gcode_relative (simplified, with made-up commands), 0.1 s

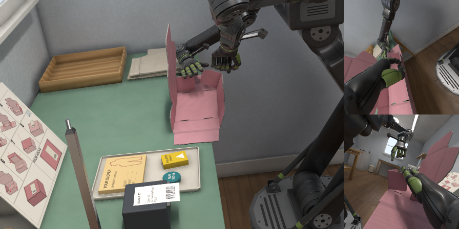R 376 -159 796, -33 63 -70, 8 76 65, 29, tips 56 104 74, 27 143 97, 4 153 102, -18 145 98, -40 123 85. L 293 56 902, 9 7 -99, -13 99 6, 0, tips 34 -81 95, 29 -115 119, 6 -40 68, -10 -37 67, -21 -36 65. Base. Camera 416 1632 1598, 5 -89 -46, -99 1 -14

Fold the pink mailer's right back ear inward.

T2 M100 (thumb) -0.4 1.7 0.6
T2 M100 (little) -1.5 -0.3 -0.4
